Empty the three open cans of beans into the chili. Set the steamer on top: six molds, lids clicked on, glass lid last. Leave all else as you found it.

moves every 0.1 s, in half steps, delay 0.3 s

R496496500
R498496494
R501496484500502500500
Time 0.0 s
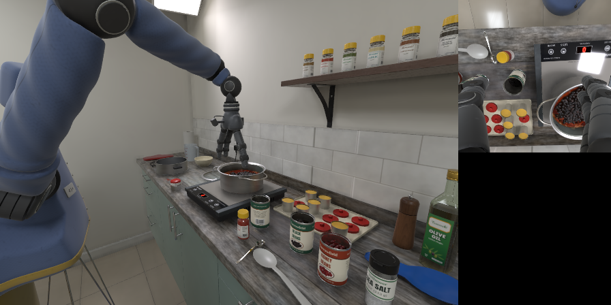C512 R500550445499600500455500589152t500408677i515590678m485590678e438453352

R506496468500506500500
R512494449500510500500
R517494429500512500500e481498459
R520492412500514498500e469490456
R521490404498516498500
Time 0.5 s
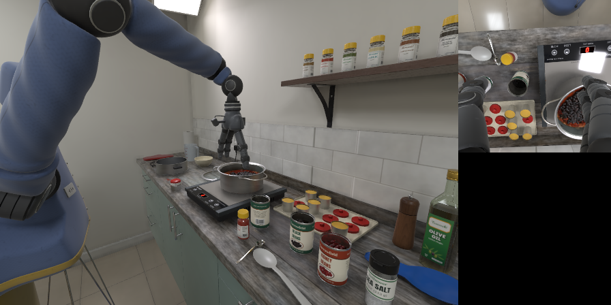C512 R501549440499600500458499591152t500408677i515590678m485590678e438454350

R523490402498518500500
R525492402500518500500e469494460
R525492402500518498500e467492462
R521488402498518498500
R523490402498516498500e476496472
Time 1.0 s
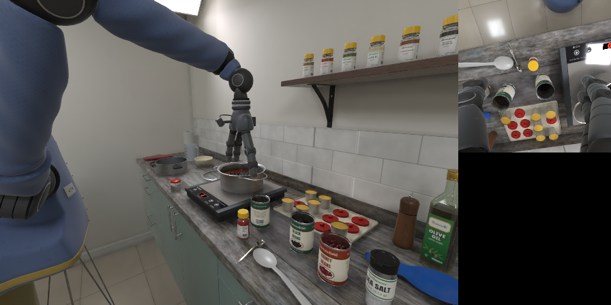C512 R507548416499600501471499596152t500408677i515590678m485590678e431453337

R525492400498516500500e473490480
R523490402498516500500e478496477
R523490402498518498500
R523492402498518498500e483498485
R522492410498516498500e482488499
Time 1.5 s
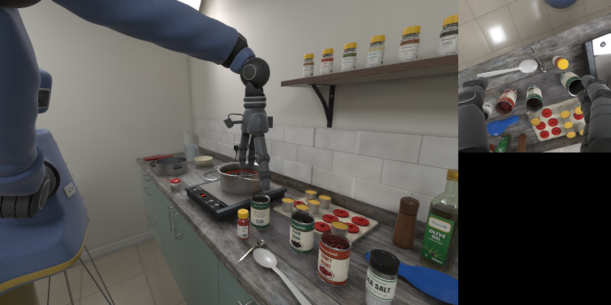C512 R514547389499600501486499599152t500408677i515590678m485590678e422451327

R517490429498512498500
R512492447498510498500
R507496463498506500500
R504496478498504500500
hold
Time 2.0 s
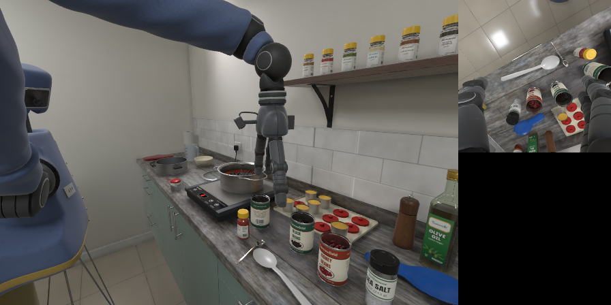C512 R521545366500600501500499600152t500408677i515590678m485590678e416450322

hold
hold
hold
R496496500
R494494502
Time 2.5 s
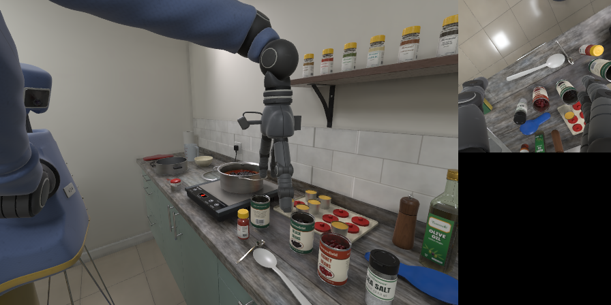C512 R522545362500600500503500600152t500408677i515590678m485590678e416450321

hold
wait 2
R496496500
R496490500e506496502
R496476502e506484502
R496460502e508470501
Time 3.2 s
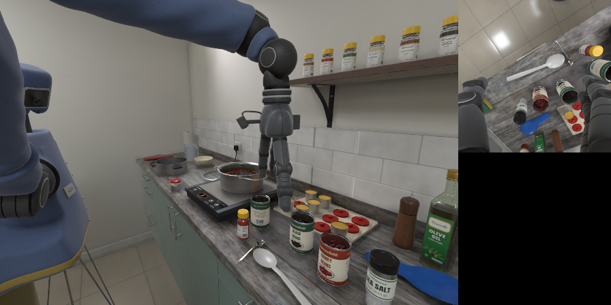C512 R521545362500600500503500600152t500408677i515590678m485590678e416450321

R496448502e506460504
R496444500e506456506
R496446500e506458504
R496454500e508462501
R498458502e510464499
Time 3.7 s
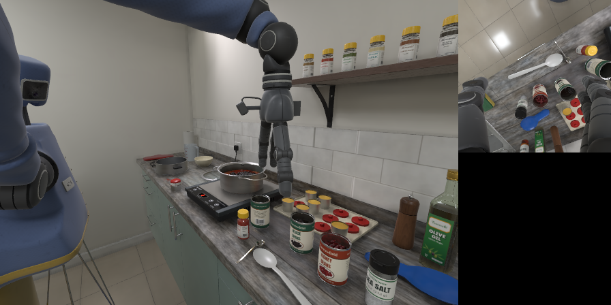C512 R521536362500600500503500600152t500408677i515590678m485590678e415443322

R498454502e508462501
R496454502e508462501
R494454502e506464500
R496458500e508466499
R498466500e512470495
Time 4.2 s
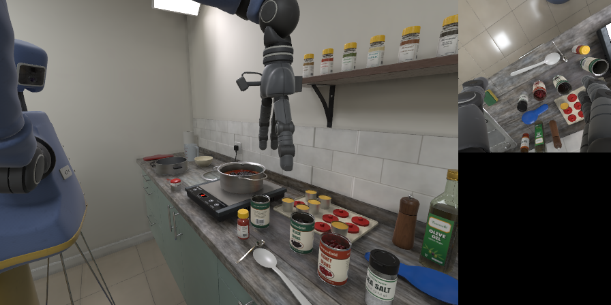C512 R522524362500600500503500600152t500408677i515590678m485590678e415431322

Re512482495
hold
R496498500
hold
hold
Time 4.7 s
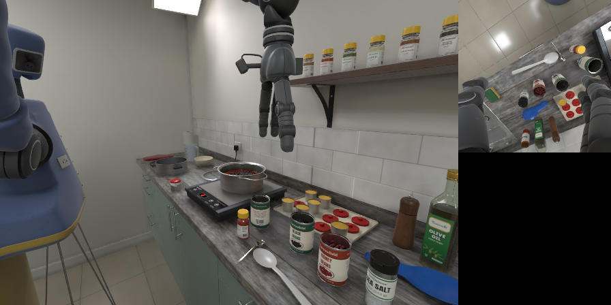C512 R521517362500600500503500600152t500408677i515590678m485590678e416422321

hold
B500504503
B499511508
B498520515
B497530523
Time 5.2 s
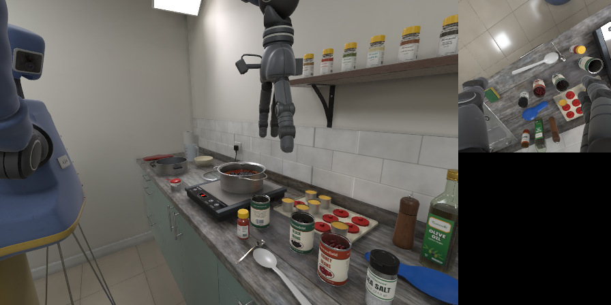C512 R521517362500600500503500600152t500408677i515590678m485590678e416422321

B495539530
B494546536
B493553541
B493560546
B492564549
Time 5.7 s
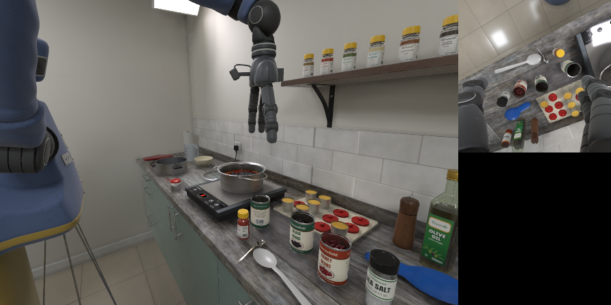C512 R518517392500600500495500600152t500408677i515590678m485590678e415422340

B491567552
B490570554
B490570554
B490570554
B491568553
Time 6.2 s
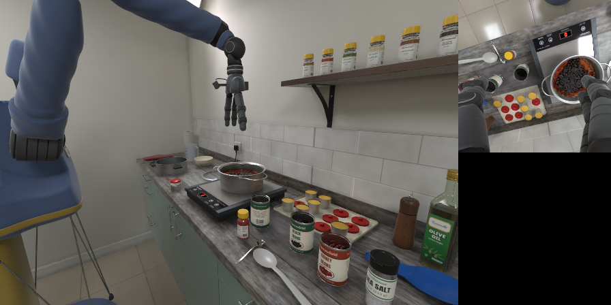C512 R501517457500600500477500597152t500408677i515590678m485590678e410422386

B492565550
B492560546
B493555543
B494548538
B495540531
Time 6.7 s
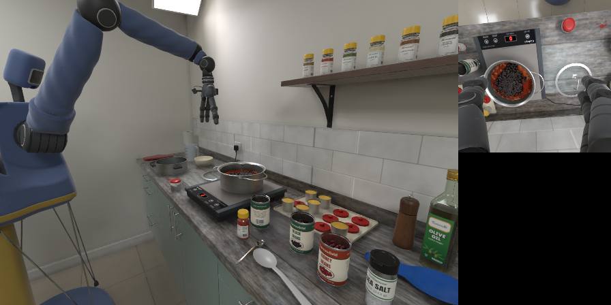C512 R470517523500600500459500591152t500408677i515590678m485590678e395422436

B496532524
B498523517
B499513510
hold
hold
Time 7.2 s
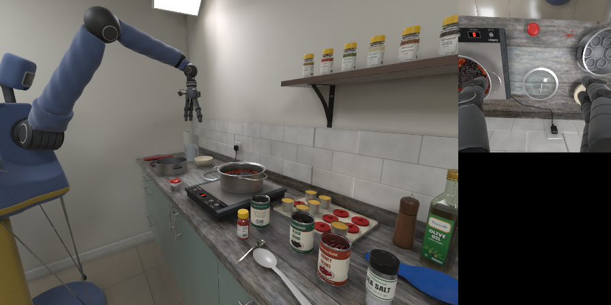C512 R445517560500600500449500586152t500408677i515590678m485590678e379422467

R496496498
hold
hold
hold
hold
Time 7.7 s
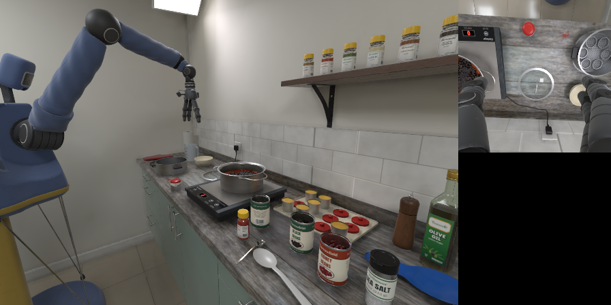C512 R444517563500600500448500585152t500408677i515590678m485590678e377422471

hold
hold
hold
R501500488500500498500t500502500i500498500m500498500
R508504473502500496500t500511500i500489500m500489500
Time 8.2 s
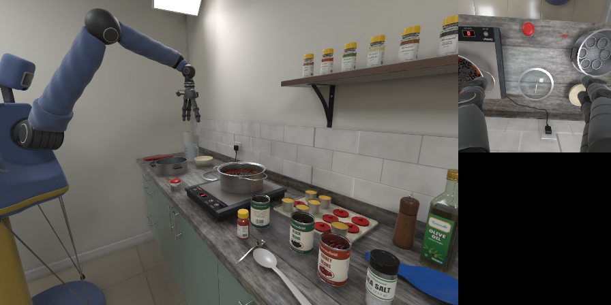C512 R443517563500600500448500585152t500408677i515590678m485590678e377422471

R521510452504502494500t500512500i500488500m500488500
R531516434503502492500t500510499i500489499m500489499
R540522417505502490500t500508499i500490499m500490499
R546526407505504488500t500506500i500489500m500489500
R547526402505504488500t500506500i500488500m500488500
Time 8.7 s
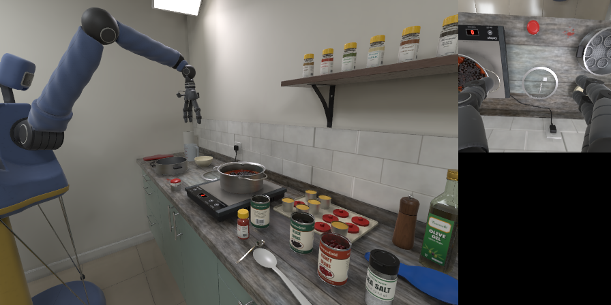C512 R447519556503600502448500586136t500419677i515579679m485579679e377424465

R545526403505504488500t500507500i500488500m500488500e492528418
R545526403505504486500t500507500i500488500m500488500e481516427
R545524403505504486500t500508500i500495500m500495500e483522425
R547526400505502486500t500508500i500495500m500495500
R549528400505502486500t500509500
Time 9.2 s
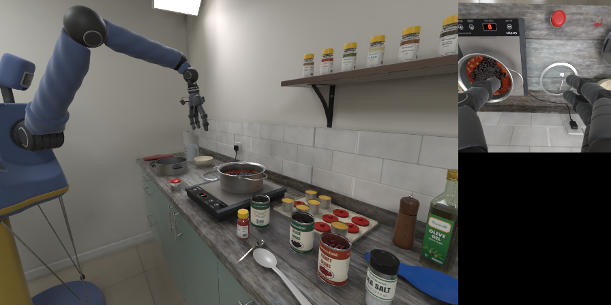C512 R460527531513599507451500587108t500430677i515561678m485561678e378432441

R551528400505504486500t500501500i500496500m500496500
R549528400505504486500t500513500i500486500m500486500
R547526402503504486500t500503500i500499500m500499500
R547524402503504486500t500503500i500499500m500499500
R549526402505504486500t500498500i500507500m500507500e482536443
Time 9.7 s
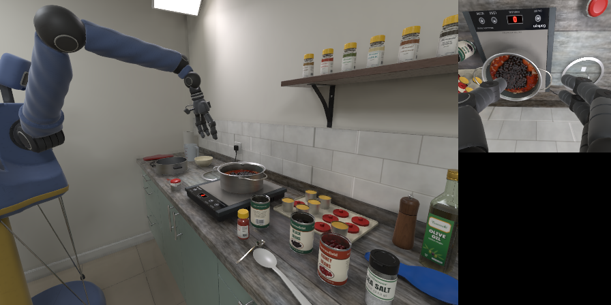C512 R474535505525596512453501588091t500440677i515554678m485554678e373442420

R547526400505504486500i500504500m500504500e480536445
R547526398505504486500e480538449
R549526398505504486500
R549526400505504486500
R547526400505504486500
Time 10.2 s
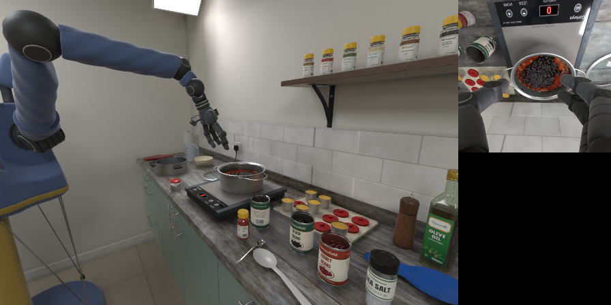C512 R488543479536592515456502590086t500445677i515553678m485553678e368451402

R547526400505504486500
R549526400505504486500
R549526402505504486500
R549526402505504488500
R549524400505504486500
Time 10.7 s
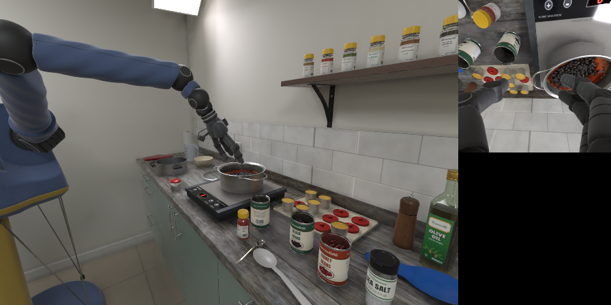C512 R502551453547586519459502591087t500444677i515554678m485554678e362461390

R549526400505504486500
R549526402505504486500
R549526402505506486500
R549526402505504486500
R549526402505504486500
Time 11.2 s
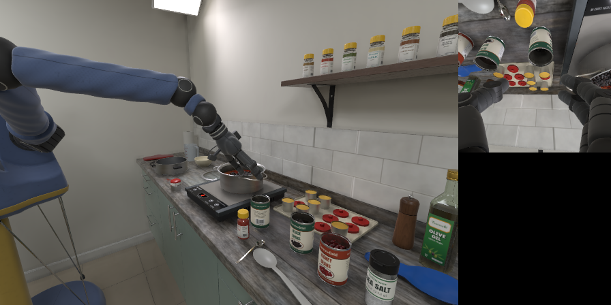C512 R516559427557579522462502592087t500444677i515554678m485554678e359471382

R549526402505504486500
R551526402505504486500
R551528402505506486500
R549528402505506486500
R549526404505504486500
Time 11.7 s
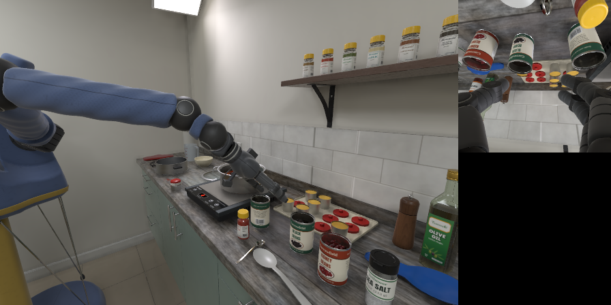C512 R530567401566571524465501594087t500444677i515554678m485554678e361483377

R549524404503504486500
R544522417503504488500
R537518429503504490500
R526512448503504492500
R516506469502504494500
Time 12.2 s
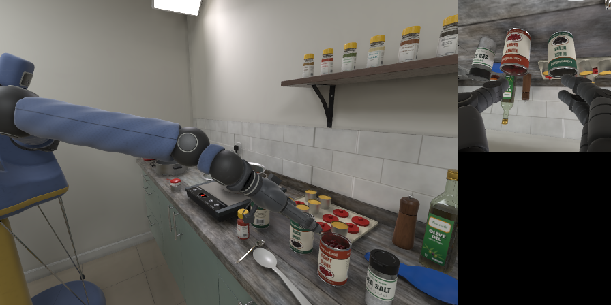C512 R544576375574562525467500595087t500444677i515554678m485554678e368499378

R505500486
hold
R498496500
R498496502
hold
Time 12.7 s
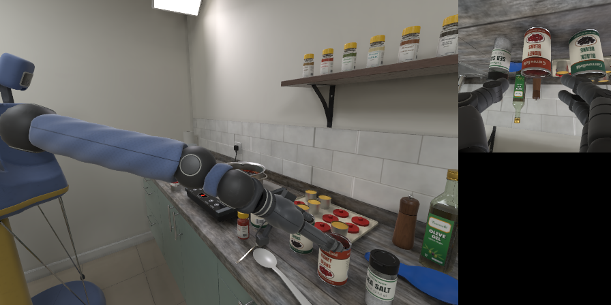C512 R549579365578557525469500595087t500444677i515554678m485554678e374509380

hold
hold
R498498502
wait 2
R496496502
hold
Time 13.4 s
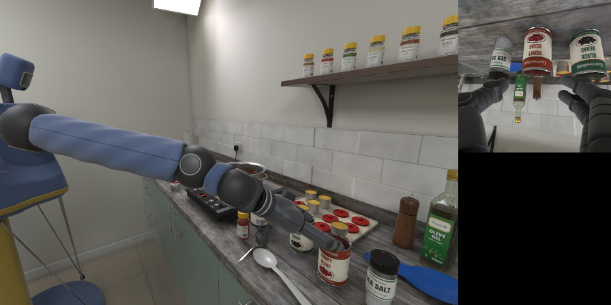C512 R549579365578557525470500595087t500444677i515554678m485554678e374509381

R500500504
R509506507
R519518511
R527530512
R535542516
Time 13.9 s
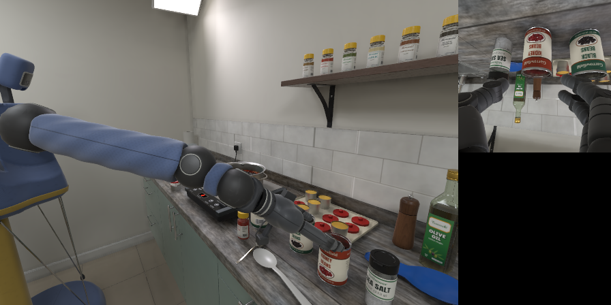C512 R550579365578557525470500595087t500444677i515554678m485554678e374509381

R539554515
R535552516
R523538514
R511526509
R506524506
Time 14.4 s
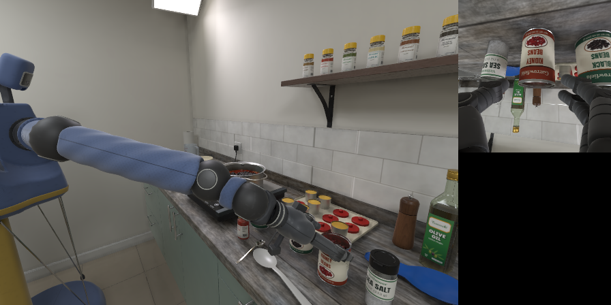C512 R558589367578557526469499595087t500444677i515554678m485554678e384519389

R507524508
R503518510
R497512508
R492506505
R491502509
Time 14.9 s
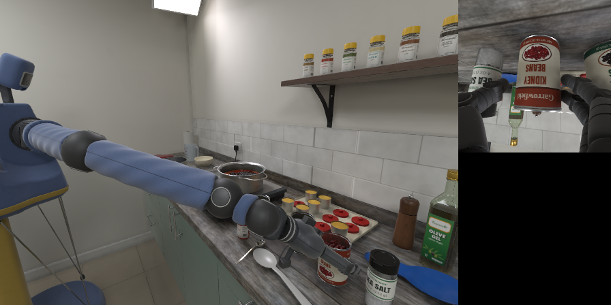C512 R564598369578557526469500595087t500444677i515554678m485554678e393528399

R491504509
R489508509
R489506511500500500500
R489502513
hold
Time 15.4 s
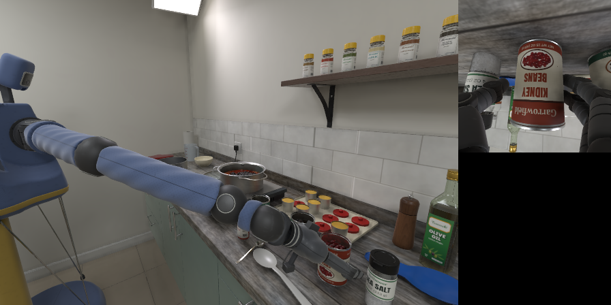C512 R566602369578557525469500595087t500444677i515554678m485554678e396533404

hold
hold
R480492505500500500500
hold
hold
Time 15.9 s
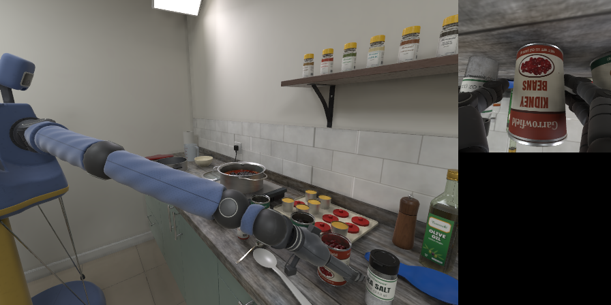C512 R568604370578557526469500595087t500444677i515554678m485554678e399537407

R477496510
R473496510500502500500e482496477
R468488506
R469486510
R470490506498500500500
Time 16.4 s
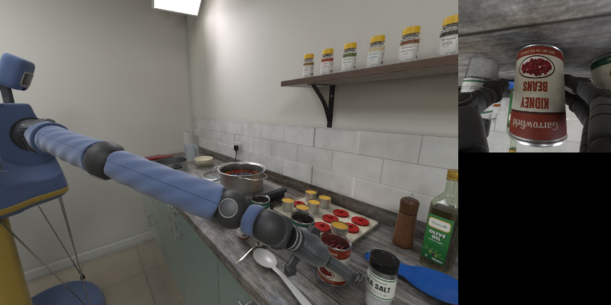C512 R567605370578557526469500595087t500444677i515554678m485554678e398536406

R478492508
hold
hold
hold
hold
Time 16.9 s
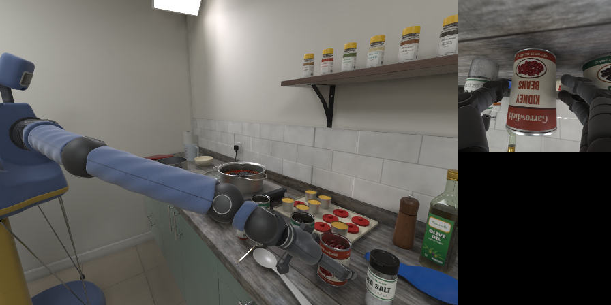C512 R563604371578557524470501595087t500444677i515554678m485554678e391532397

hold
R486494505
R484492505
R484492503
hold
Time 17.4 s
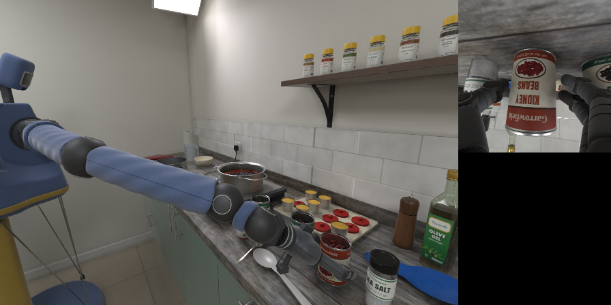C512 R563604371578557525469500595087t500444677i515554678m485554678e391532397

hold
hold
Rt500504500i500495500m500495500
hold
Rt500505500i500495500m500495500
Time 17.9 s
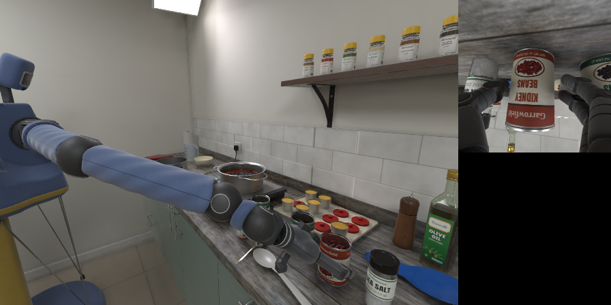C512 R562603371578557525470500595087t500444677i515554678m485554678e390531395

Rt500505500i500495500m500495500
Rt500505500i500495500m500495500
Rt500499500i500495500m500495500
Rt500499500i500495500m500495500
Ri500495500m500495500
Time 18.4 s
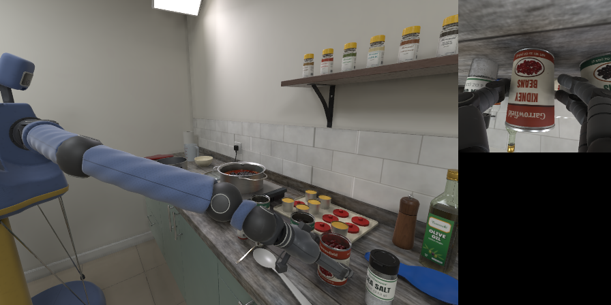C512 R562603371578557525470500595075t500450677i515547678m485547678e390531395

Ri500495500m500495500
Ri500495500m500495500
Rt500504500i500498500m500498500
Rt500520497i500487498m500487498
Rt500535492i500476494m500476494
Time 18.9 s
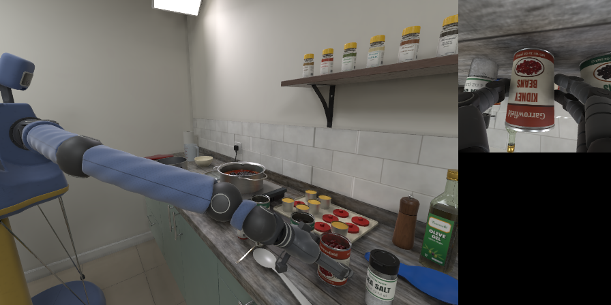C512 R562603371578557525469500595070t500449677i515541678m485541678e390531395

Rt500542488i500468491m500468491
R490494505t500542488
R490488505i500468491m500468491
R490474505
R488452503
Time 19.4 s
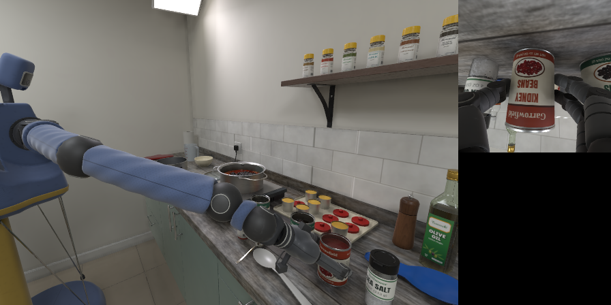C512 R562603371578557525470500595065t500452676i515540678m485539678e390531395

R488432501e509494511
R490420501
R492416503
R490414507
R489410515
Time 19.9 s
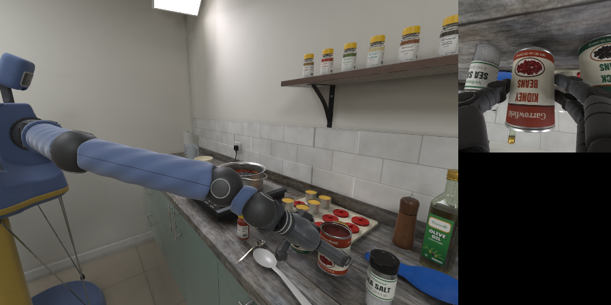C512 R562593371578558525470501595065t500452677i515540678m485539678e388526393

R482416531
R475430550
R467448573
R462464591502500498500
R459474601
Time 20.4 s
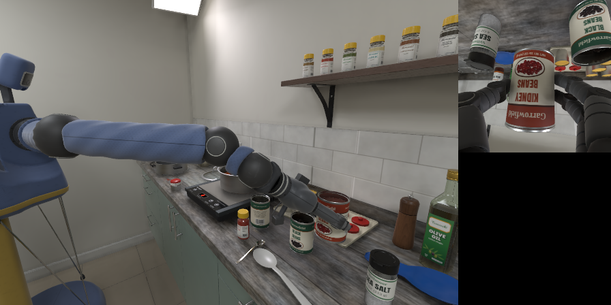C512 R560571376578558524470501595065t500452677i515540678m485539678e384515389

R457476603500500500500e478508479
R457476603e483506485
R457474605
R457476603
R455476603502500500500
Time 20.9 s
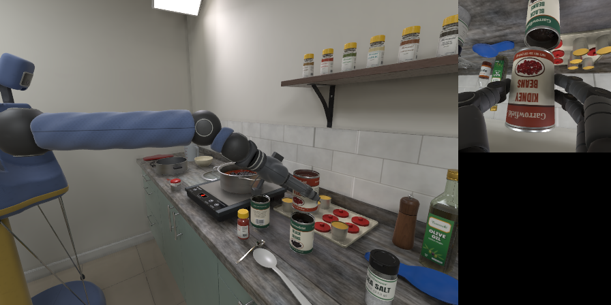C512 R550564400579557523471501596065t500452677i515540678m485539678e371511378

R457476603
R457476601
R455478603e508504505
R453480604e513510507
R451484602500500500500
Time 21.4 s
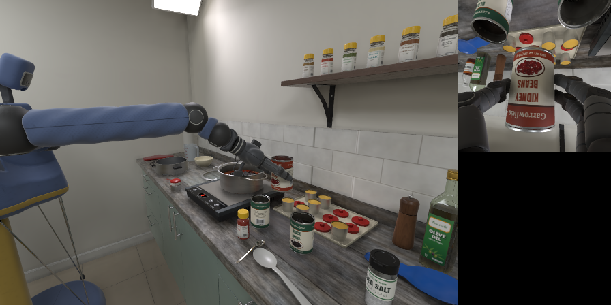C512 R539559427579557523472501596065t500452677i515540678m485539678e366509374

R449488600
R445492598
R445494598
R445492598e521508515
R445492596500500500500e523512516
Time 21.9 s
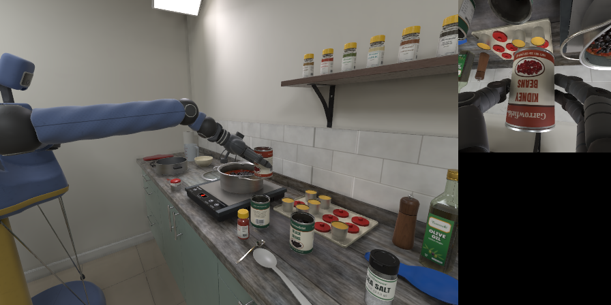C512 R527556454579557522472501596065t500452677i515540678m485539678e366509374

R448492588
R455494577
R466494559
R475494540
R485494519
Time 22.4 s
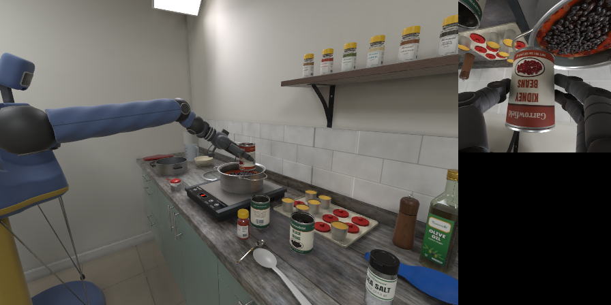C512 R514556479579557522473501596065t500452677i515540678m485539678e371510378

hold
hold
hold
hold
hold
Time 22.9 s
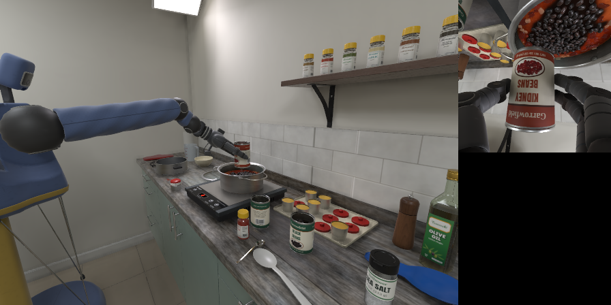C512 R510556486579557522473501596065t500452677i515540678m485539678e374510380

R500494498
hold
R500494498
R496494498500502500500
R496494498
